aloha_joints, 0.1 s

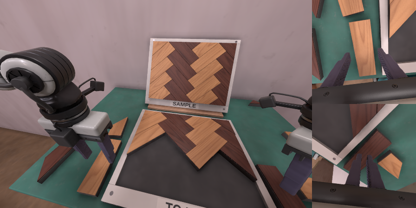R joints 110 66 -91 126 -65 112 32, 284 -302 66, -23 -14 -96, 53 -85 0, 13. L joints 134 56 -113 137 -63 84 74, 289 204 59, 0 0 -100, -2 -100 0, 69. Torso joints 373. Base. Camera 156 12 374, 79 11 -60, 14 -99 0
[2.339, 0.973, -1.967, 2.386, -1.102, 1.461, 1.284, 0.54, 1.913, 1.152, -1.586, 2.207, -1.134, 1.961, 0.552, 0.10, 0.373, 0.000, 0.000, 0.000]

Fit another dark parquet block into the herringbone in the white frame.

[2.338, 0.974, -1.968, 2.386, -1.104, 1.460, 1.284, 0.54, 1.912, 1.188, -1.616, 2.226, -1.120, 2.004, 0.578, 0.10, 0.373, 0.000, 0.000, 0.000]
